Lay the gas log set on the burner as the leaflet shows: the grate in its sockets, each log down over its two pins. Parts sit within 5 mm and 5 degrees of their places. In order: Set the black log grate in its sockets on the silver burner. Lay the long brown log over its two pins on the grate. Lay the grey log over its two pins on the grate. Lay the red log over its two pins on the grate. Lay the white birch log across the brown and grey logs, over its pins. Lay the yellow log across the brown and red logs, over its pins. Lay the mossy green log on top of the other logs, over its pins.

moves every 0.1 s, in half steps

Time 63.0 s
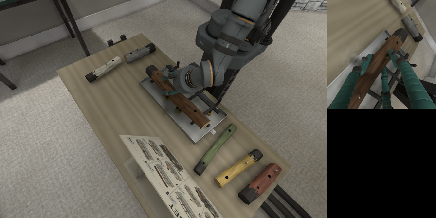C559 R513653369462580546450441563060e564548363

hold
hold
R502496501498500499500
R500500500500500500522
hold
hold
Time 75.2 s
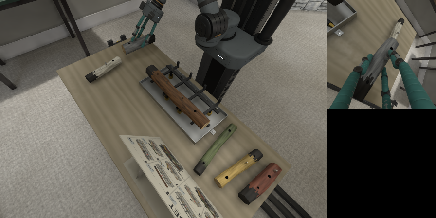C559 R470653450448577465436437456057e527548448

hold
hold
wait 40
R504490487500498500500
R508482469500496500500
R516476446500494500500
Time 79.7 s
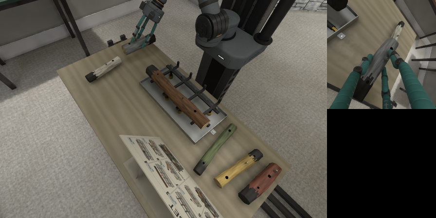C559 R471651445448577464437437454057e528546445

R525470426500490500500
R532466412500486500500
R537464403498482499500
R542464400498478499500
R548464402498476499500
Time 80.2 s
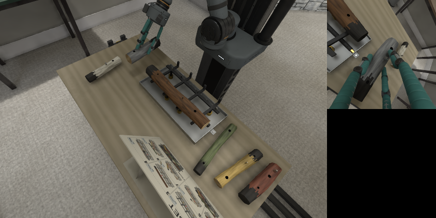C559 R481642420454578457445437445057e537538429

R553464404498474499500
R557466405498470499500
R563472407497466501500
R568478411497464501500e548492459
R572480417498462499500e549494462
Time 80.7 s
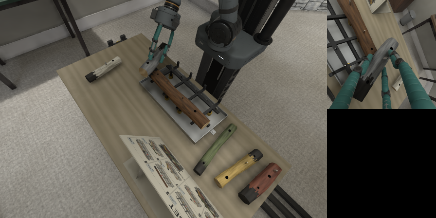C559 R497635395469577445463436432057e549532414

R576480420500460500500e546496465
R573482428500462500500e542494470
R572486436498462499500e535494476
R574490443498460499500
R575496445498460499500
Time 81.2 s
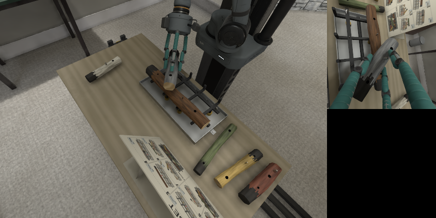C559 R516632378488577438487437424057e560531406

R574498449498460499500e523502489
R572502455500462500500
R573510459500462500500
R570520462500462500500e504508493
R571526465498462499500e497512495
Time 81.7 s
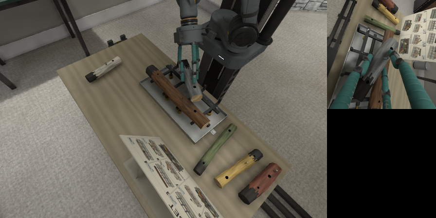C559 R537635365514577438518437425057e564532403

R573526470498462499500e498514493
R571526471500462500500e500514487
R570524473500462500500
R565522477499466502500
R556520483500470500500
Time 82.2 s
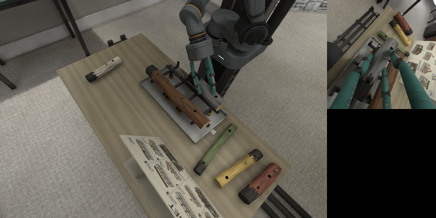C559 R556643357534577446543437436057e563536400

R542520489500478500500
R523518493500486500500
R511510498498494499500
hold
R499498502500500500500
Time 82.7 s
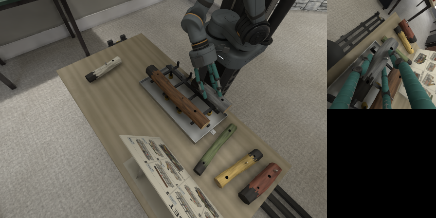C559 R561646356539577449548436440057e560538397

hold
hold
R500498500
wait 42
R500500500
R496504499
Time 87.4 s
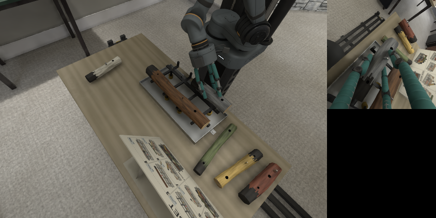C559 R561646356539577450548436440057e560538397

R494508498
R494508498
R496508499
R500508500e499510502
R499510502
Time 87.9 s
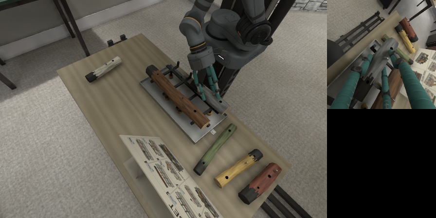C559 R560649355539577449548436440057e558540396

R499510502502500501500
R499510502
R500508500
R500508500
R499510502
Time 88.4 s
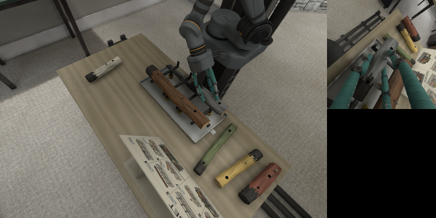C559 R560652355539577450548437439057e556542396

R499510502
hold
hold
hold
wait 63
R500502500500500500523
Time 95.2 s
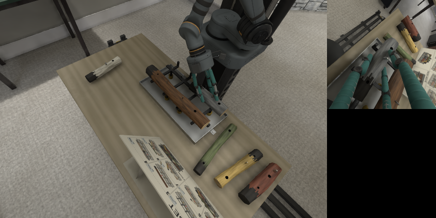C559 R560653355539577450548437440057e555542396

hold
hold
hold
hold
hold
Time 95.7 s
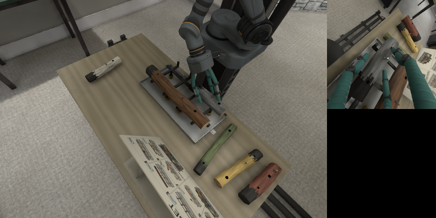C559 R560653355539577450548437440080e555543396

R500498500
R497486503
R493472508
R489456513
R485444514
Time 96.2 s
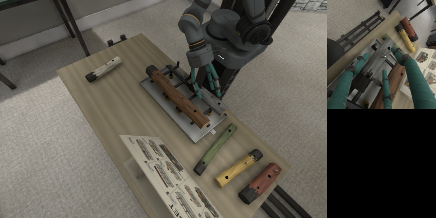C559 R558647357539577450548437440080e558539397

R480450496499498504500
R477464473497494508500
R473476442496488513500
R466482419493484521500
R467492404493480527500
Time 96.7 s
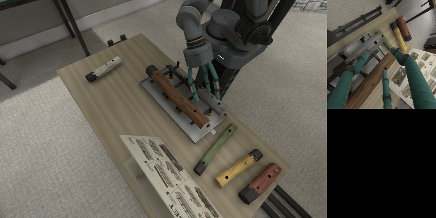C559 R550638344533581451562442447080e565536394

R469498399492478529500
R473502400492478531500
R477502406492478531500
R483502414492476531500
R487502420492476531500
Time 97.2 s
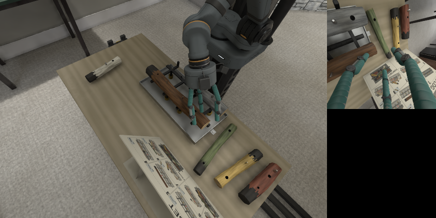C559 R544638319522586453585460467080e566539382

R492504423494476532500
R497502427496476530500
R501502435496476530500
R504504438496474530500
R510504444496474530500
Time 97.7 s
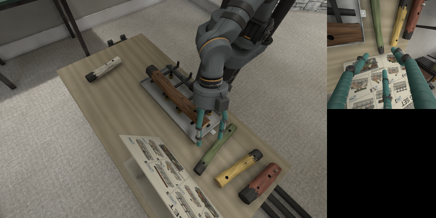C559 R544639301509589454598485490080e571542373

R513504448499474529500
R517504451499474529500
R520504454501474528500
R524504460501474528500e534514482
R527504463501474528500
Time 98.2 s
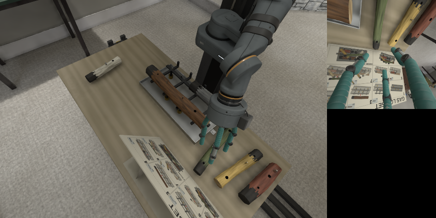C559 R550640289497590456598511514080e578545366

R532504467503474528500
R532504468503472528500
R535506472504472527500
R540504475504474525500
R541504478506474527500
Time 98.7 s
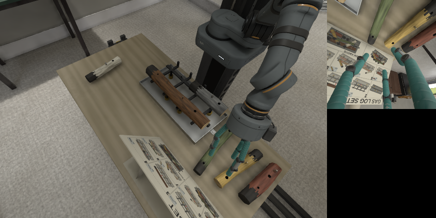C559 R559641281485589457586533539080e587547362

R544506481507474528500
R546506484508474526500
R549506487508472526500
R550504489508472526500
R554506491508474526500
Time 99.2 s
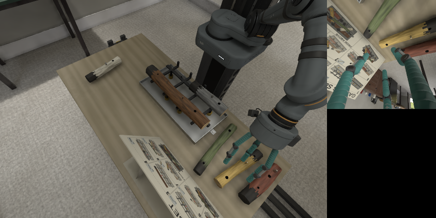C559 R573643277474587459562548562080e599551359

R555506493510474527500
R558506496513474525500e542504489
R560506497513474525500e542502489
R559508499511474525500e542506487
R565508503513474525500
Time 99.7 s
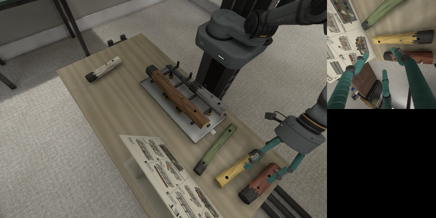C559 R589645276463584460532551579080e611553357

R566508505513474523500
R568508506513474523500
R570508507515474524500
R573510510515474524500
R573512510515474524500
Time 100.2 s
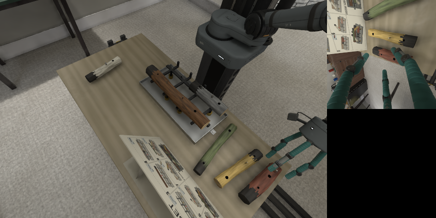C559 R608647278454580462500543590080e625558355

R570514511514476522500
R561516512513480519500
R537512508509488511500
hold
R498500499
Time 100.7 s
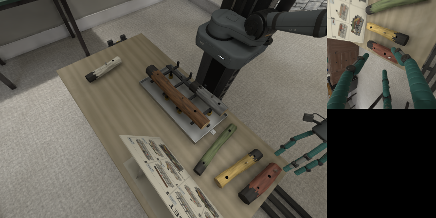C559 R618650280449578462485535592080e634564355

hold
R502500501
R510504501501496503500
R518506504504494506500
R516506503
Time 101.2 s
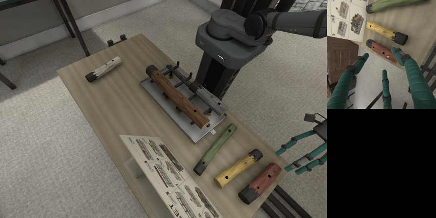C559 R621650281449577462482533593080e636565355

R508504501501498503500
R500500500
hold
hold
hold
R488506492
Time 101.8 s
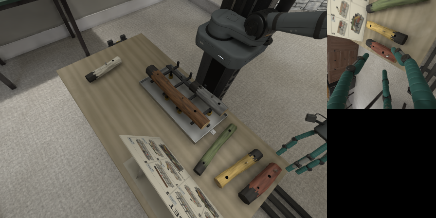C559 R621651281448577462481533593080e637566355

R472512482
R452520467
R441528457
R433534454
R435542455500500500500
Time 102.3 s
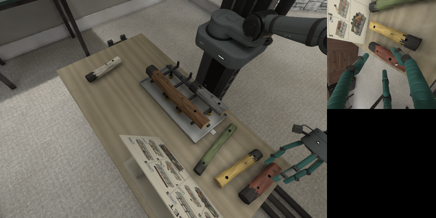C559 R608657272448577463481532593080e629571348

R449554464
R466562476
R482554485
R490538492
R495520496
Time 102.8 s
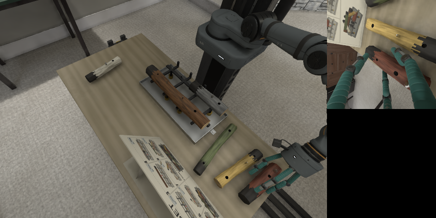C559 R599670266448577463482532593080e624581340

R499506497
hold
R502498501500500500460
R502500501500500500460
R500500500500500500460
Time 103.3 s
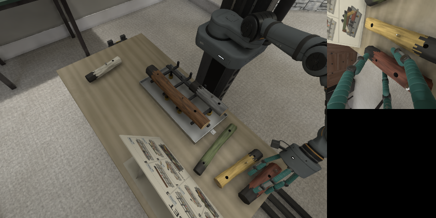C559 R599671265448577463481532593075e624582340

R500500500500500500460
R497500501500500500460
R497500501500500500460
R497500501500500500490
R500500500500500500490
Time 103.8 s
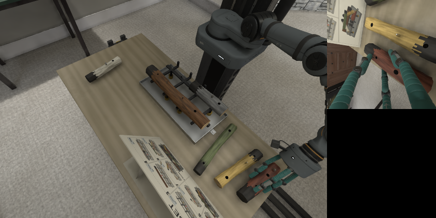C559 R599671266448577462481533593059e624582340

R498498499500500500490
R498486499
R500468500
R502440501
R502416501
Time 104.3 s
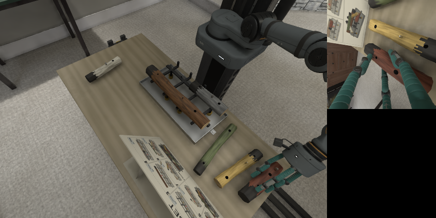C559 R599665265448577462481533593059e623577341

R500400500
R500394500
R500400500
R500412500
R500434500
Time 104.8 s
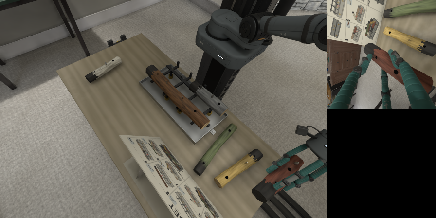C559 R599639266449577462481532593059e620563347

R501456498
R500478500
hold
hold
R500498500
hold
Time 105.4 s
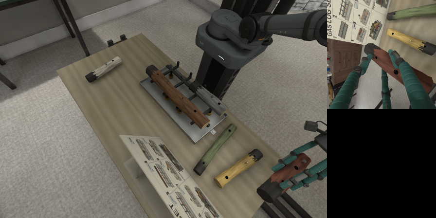C559 R599633266448577462481533593059e620562348

B500494500
B500483500
B500471500
B500460500
B500450500
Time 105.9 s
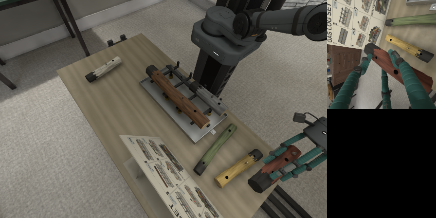C559 R592634274448577463481532593059e613562356

R499496502500500500500 B499443500
B499438499
B500435499
B500435500
B499436500
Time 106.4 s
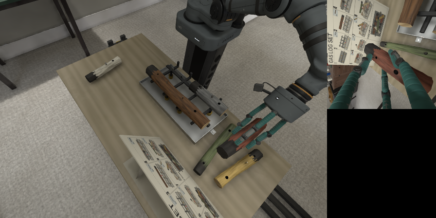C559 R570633300448577463481532593059e592562382

B499440500
B500447500
B500455500
R501502498 B500465499
B500476499
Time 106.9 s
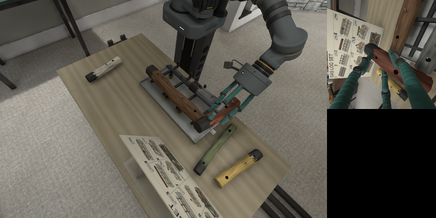C559 R553633321448577462481533593059e574562403

B500488500
hold
hold
hold
hold
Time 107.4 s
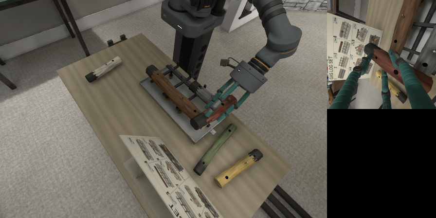C559 R552634323448577463481532593059e573562405

hold
hold
hold
R492492504500494500500
R483488507500488500500
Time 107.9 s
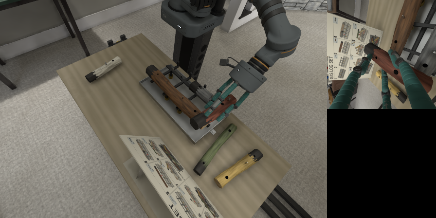C559 R551633323448577462480532592059e572561406

R468486514500480500500
R459488520500474500500
R452492528503468499500
R453496533503464499500
R454498537503462499500
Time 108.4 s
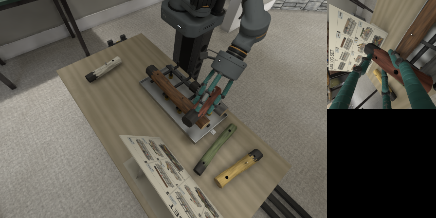C559 R541631328459576451459533585059e561546417

R457500540502462501500
R463500542502462501500
R468500546503462499500
R471500549502462501500
R474502552502462501500
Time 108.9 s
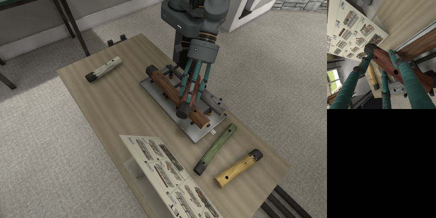C559 R530631340482577438429533562059e549536431

R483502557502464501500
R484502560502464501500
R485502563500462500500
R487502565500462500500
R492502569502462501500
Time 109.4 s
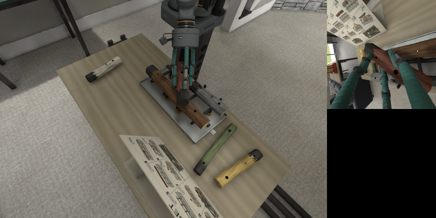C559 R525631357504576436411532533059e542533441

R498502573502462501500
R502506575503462499500
R504510577500462500500e474500514
R507516580500460500500e477506511
R512520584502462501500e479510512
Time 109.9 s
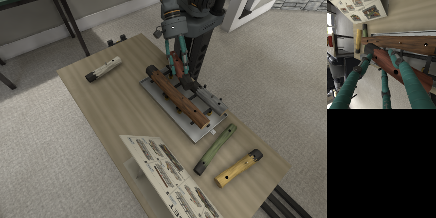C559 R526633375524576440405532502059e535532447

R514522583502464501500e481510513
R514524577502468501500e480510508
R512528559502474501500e475512504
R508534539502484501500
R504538518502492501500
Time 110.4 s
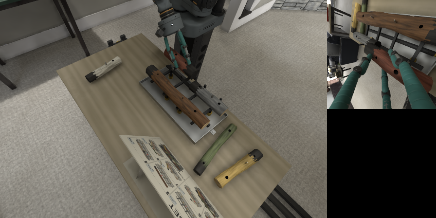C559 R530640395540577450409532475059e528535449

R502536507
R499520502
R497506501
hold
hold
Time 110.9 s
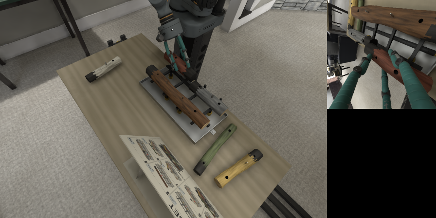C559 R530646396541577451409532474059e525538447

hold
R498500499
R494502498
R492504497499500502500
R491506495
R493506496499502502500
